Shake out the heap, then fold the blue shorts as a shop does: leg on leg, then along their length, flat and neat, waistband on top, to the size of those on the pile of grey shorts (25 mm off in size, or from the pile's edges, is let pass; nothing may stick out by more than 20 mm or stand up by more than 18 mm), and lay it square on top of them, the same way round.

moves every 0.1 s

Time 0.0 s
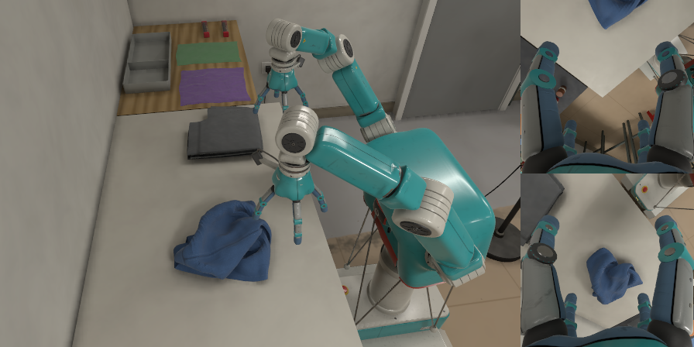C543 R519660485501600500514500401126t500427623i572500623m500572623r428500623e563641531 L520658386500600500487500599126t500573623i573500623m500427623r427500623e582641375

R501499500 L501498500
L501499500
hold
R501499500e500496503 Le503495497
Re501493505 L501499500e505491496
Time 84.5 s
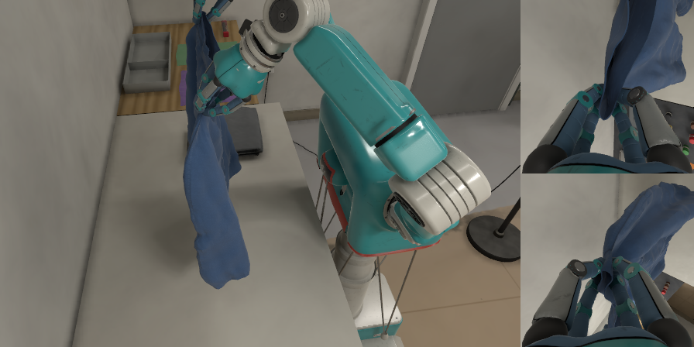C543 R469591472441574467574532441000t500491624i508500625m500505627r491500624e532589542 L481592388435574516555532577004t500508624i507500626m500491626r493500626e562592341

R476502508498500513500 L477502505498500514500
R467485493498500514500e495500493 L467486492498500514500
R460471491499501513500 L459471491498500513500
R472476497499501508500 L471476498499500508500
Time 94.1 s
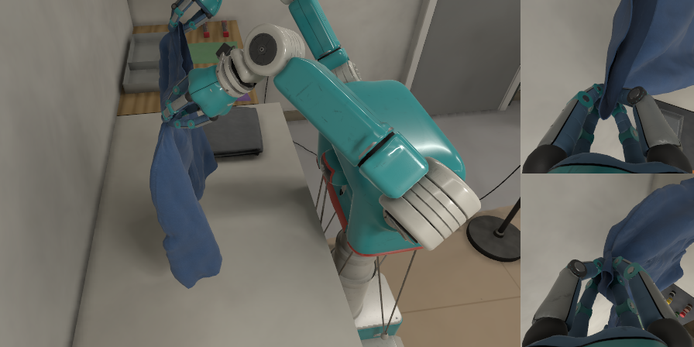C543 R456597471428560465567544440000t500491624i508500625m500505627r491500624e528594547 L468596387421560514548545576004t500508624i507500626m500491626r493500626e559596337

hold
hold
hold
hold
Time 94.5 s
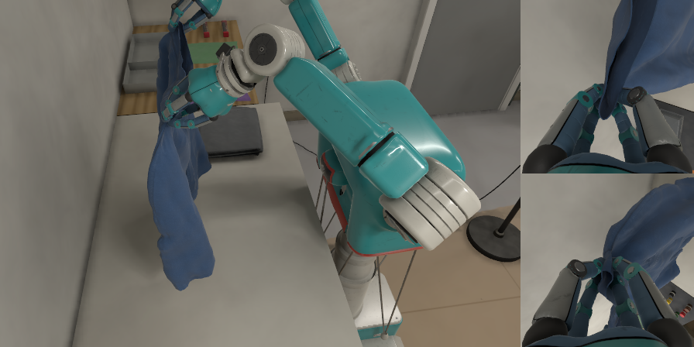C543 R456597471428560465567544440000t500491624i508500625m500505627r491500624e528594547 L468596387421560514548545576004t500508624i507500626m500491626r493500626e559596337

hold
hold
hold
hold
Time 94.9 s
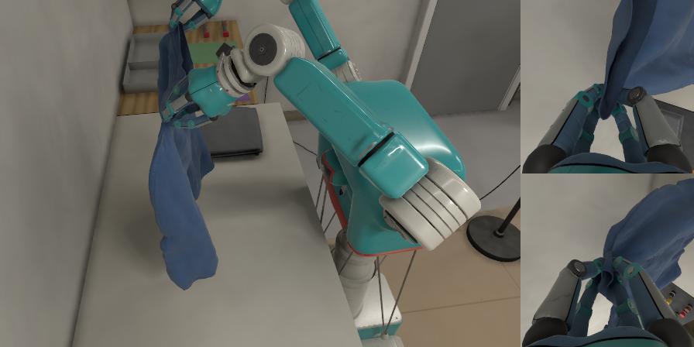C543 R456597471428560465567544440000t500491624i508500625m500505627r491500624e528594547 L468596387421560514548545576004t500508624i507500626m500491626r493500626e559596337

hold
hold
hold
hold
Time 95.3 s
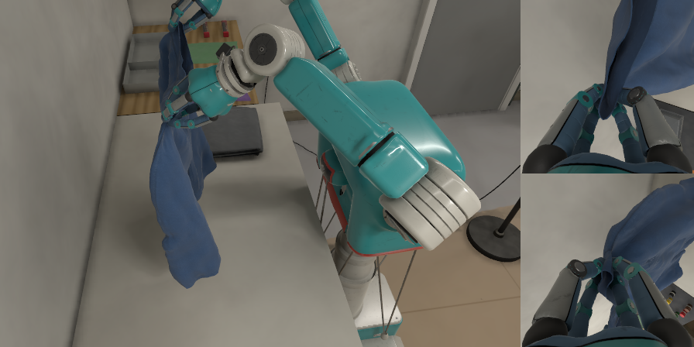C543 R456597471428560465567544440000t500491624i508500625m500505627r491500624e528594547 L468596387421560514548545576004t500508624i507500626m500491626r493500626e559596337

hold
hold
hold
hold
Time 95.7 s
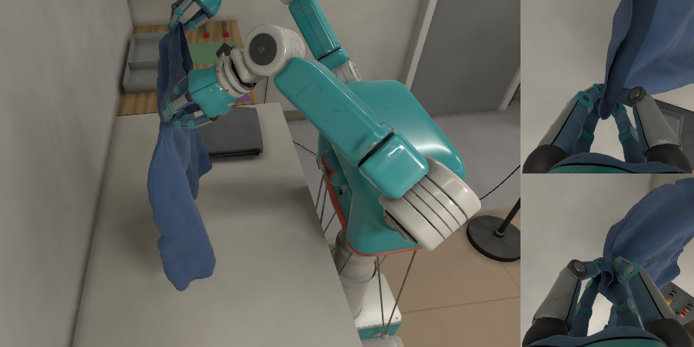C543 R456597471428560465567544440000t500491624i508500625m500505627r491500624e528594547 L468596387421560514548545576004t500508624i507500626m500491626r493500626e559596337

hold
hold
Le497503498
Le490509495
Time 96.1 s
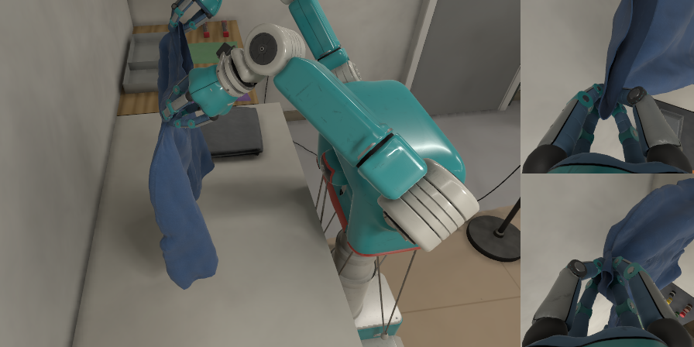C543 R456597471428560465567544440000t500491624i508500625m500505627r491500624e528594547 L468596387421560514548545576004t500508624i507500626m500491626r493500626e558596337

Le485513494
R500498500 Le483514494
Le483514495
Le483514496
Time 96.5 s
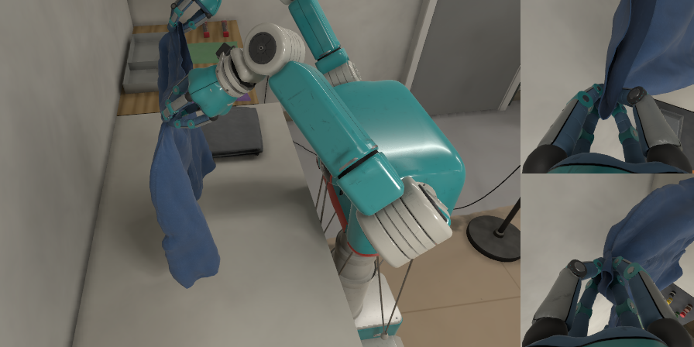C543 R456596471428560465567544440000t500491624i508500625m500505627r491500624e528594547 L468596387421560514548545576004t500508624i507500626m500491626r493500626e552602334

Le482515497
Le482515498
Le482515500
Le481515501
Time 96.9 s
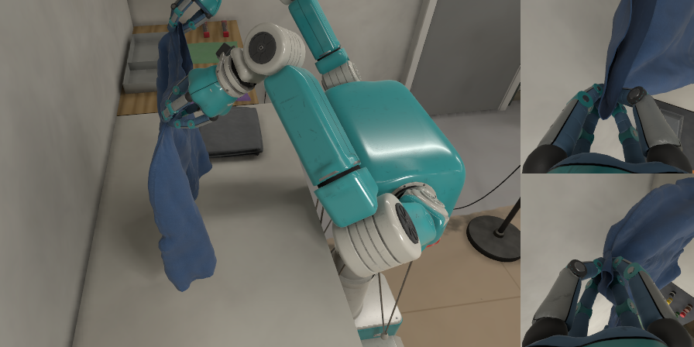C543 R456597471428560465567544440000t500491624i508500625m500505627r491500624e528594547 L468596387421560514547544576004t500508624i507500626m500491626r493500626e544608334

L501498501e481516502
Le480516504
Le481516505
Le480516507
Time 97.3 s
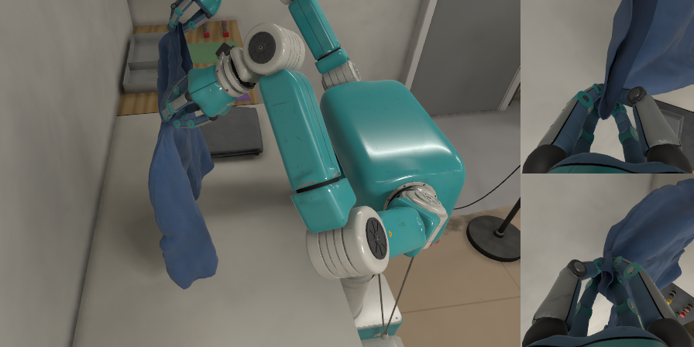C543 R456597471428560465567544440000t500491624i508500625m500505627r491500624e528594547 L467596387421560514547544576004t500508624i507500626m500491626r493500626e536615335

Le480516509
Le484513508
Re491507501
R502498500e483512502 L502498500
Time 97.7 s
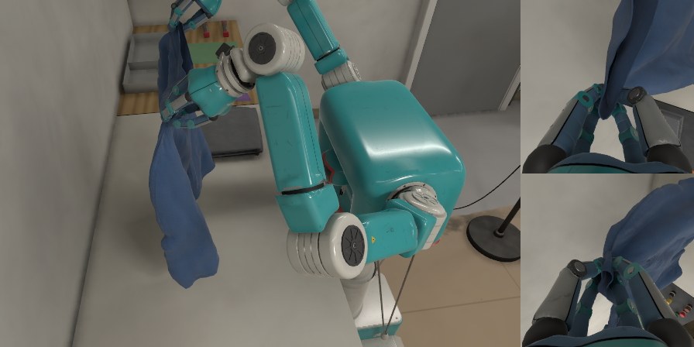C543 R456596471428560465567544440000t500491624i508500625m500505627r491500624e526595547 L468596387421560514547544576004t500508624i507500626m500491626r493500626e529620338

Re481515501
Re482515500
Re481515498
Re481515497
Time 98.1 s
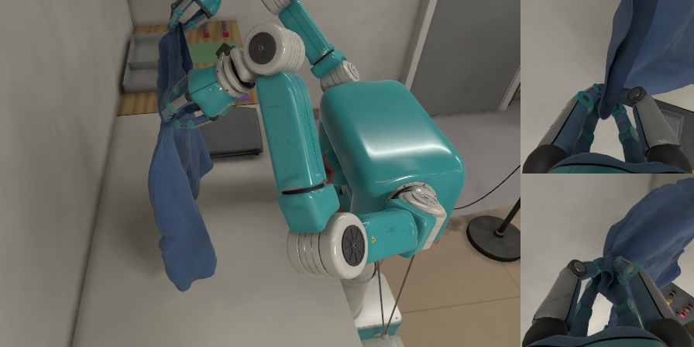C543 R456596471428560465567544440000t500491624i508500625m500505627r491500624e518601547 L468596387421560514547544576004t500508624i507500626m500491626r493500626e529620338

Re481515496
Re481516494
Re482516493
Re482516491
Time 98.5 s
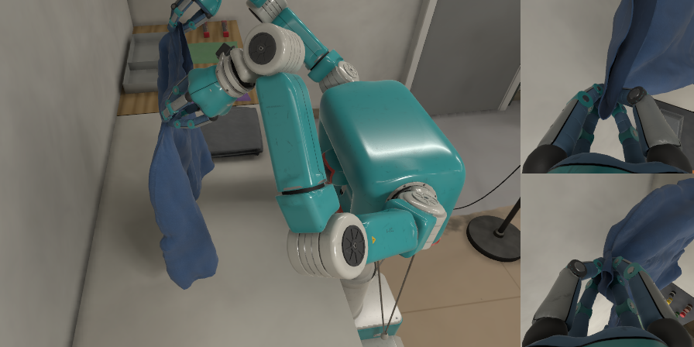C543 R456596471428560465567544440000t500491624i508500625m500505627r491500624e510608545 L467597387421560514547544576004t500508624i507500626m500491626r493500626e529620338

Re482516489
R502499500e483517489
Re483517486
R502498499501500500500e484516484
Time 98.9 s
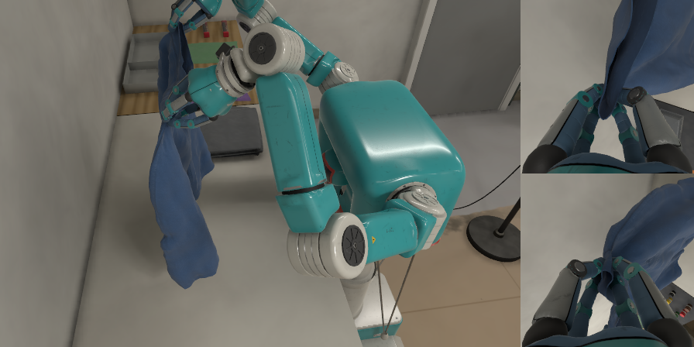C543 R456596471428560465567544440000t500491624i508500625m500505627r491500624e503615540 L468596387421560514547544576004t500508624i507500626m500491626r493500626e529620338

R498498499e486515484 L499498500
R488499498500500503500e492509492 L488499498500501502500
R477501497499500505500e496507499 L477501497499500504500
R470501497499500505500 L470501496499500505500
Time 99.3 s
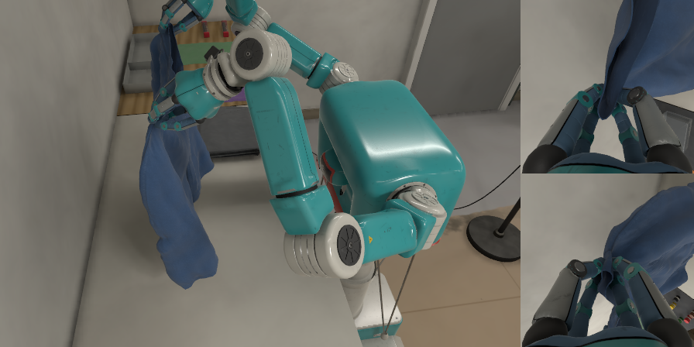C543 R449597470426557465565547440000t500491624i508500625m500505627r491500624e499620536 L461597386419558513546547576004t500508624i507500626m500491626r493500626e528621339

R469501496499500505500 L469501496499500506500
R469501495499500506500 L469502495500500506500
R468502495499500506500 L468502495500500506500
R467503495499500506500 L467502496499500506500
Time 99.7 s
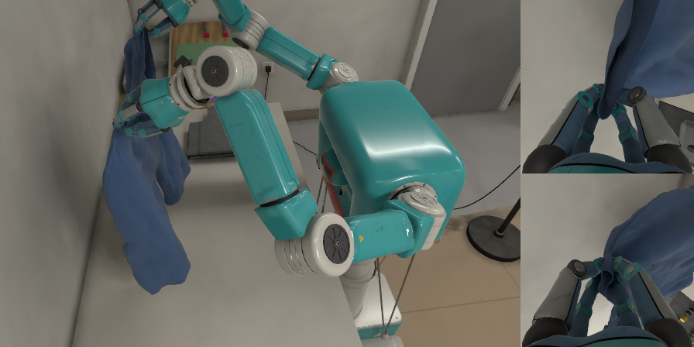C543 R434598468422551464561551439000t500491624i508500625m500505627r491500624e497623533 L446598384415551513542551575004t500508624i507500626m500491626r493500626e525624341

R466503495499500506500 L466503495499500507500
R464504495499501507500 L464505495499500508500
R462506494499500508500 L462506494499500508500
R460508494499500509500 L459508494499500508500
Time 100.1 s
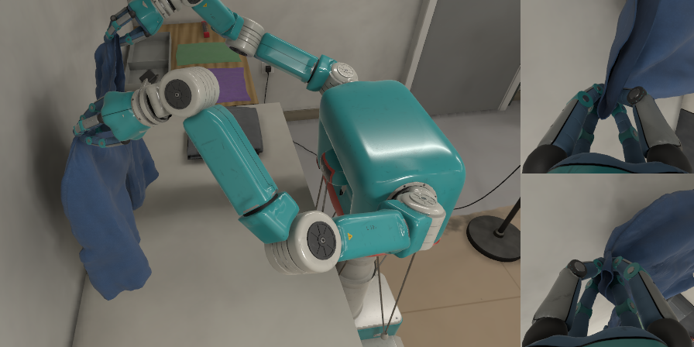C543 R418601466417543463556556439000t500491624i508500625m500505627r491500624e494626528 L429601381410543513537556574004t500508624i507500626m500491626r493500626e521627345

R460509495498500509500 L460509495499500509500
R464510495498500509500 L464510495499500509500
R472512496499500508500 L473512496499500508500
R492518499500500503500 L492518499500500503500
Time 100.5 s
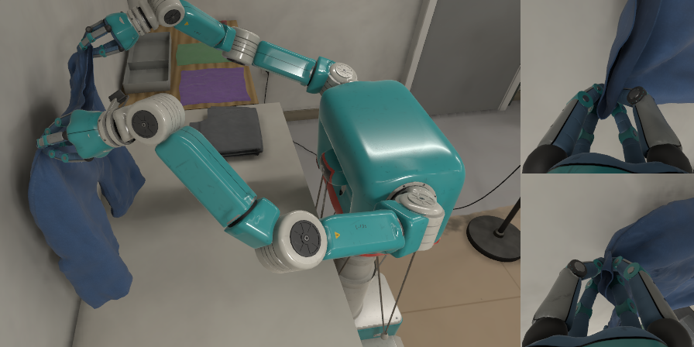C543 R403607464413533463550561438000t500491624i508500625m500505627r491500624e491631524 L415607380406533512531561573004t500508624i507500626m500491626r493500626e517632349

R511524502500500497500 L512525502501500497500
R524528504501500494500 L525528503501500494500
R530531504501500493500 L530531503501500493500
R531532505501500493500 L531532503501500493500
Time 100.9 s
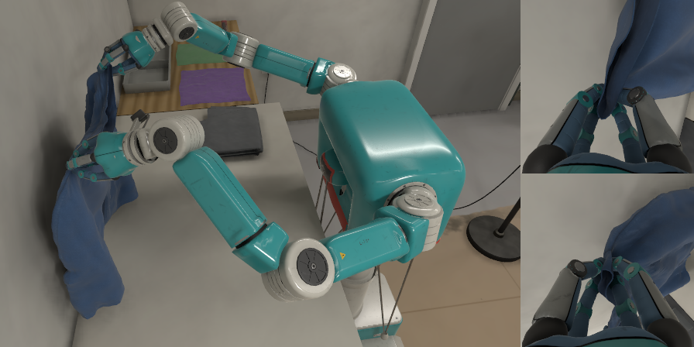C543 R413621465416541463555557439000t500491624i508500625m500505627r491500624e491639533 L424621381410541513536557574004t500508624i507500626m500491626r493500626e519639340

R530531505501500493500 L531531504501500493500
R531530505501500494500e501520518 L531529505501500494500
R531530504501500494500e501521516 L531529504501500494500
R530530504501500494500 L531530504500500494500
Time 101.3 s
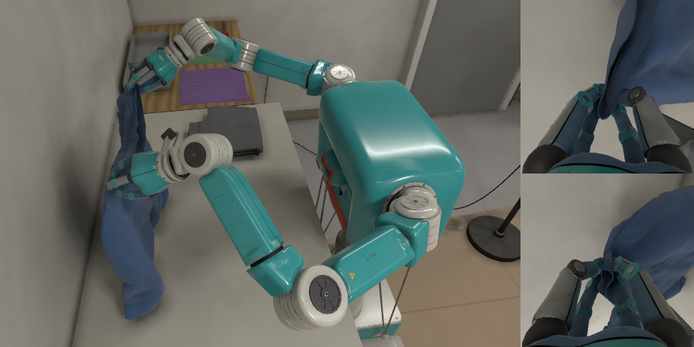C543 R426635467420549464560552439000t500491624i508500625m500505627r491500624e491647541 L437635383413548513541552575004t500508624i507500626m500491626r493500626e524646331

R530529505501500494500 L531530504500500494500e510515485
R531530505501500493500 L531531504501500493500e507519488
R530530504501500493500e503508507 L530529504501500493500e508517489
R530529504501500494500e505514515 L530529504501500494500
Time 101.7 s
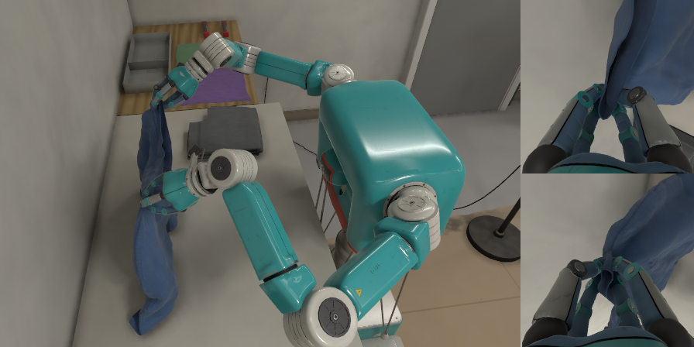C543 R439648468425557465564548440000t500491624i508500625m500505627r491500624e493653547 L450648384418556514545548576004t500508624i507500626m500491626r493500626e528652325

R530528505500500495500e505514513 L531528504501500495500
R530530505501500494500e505513512 L530529505501500494500
R529528504501500494500 L529527504501500494500
R529528504501500494500 L529528504500500494500
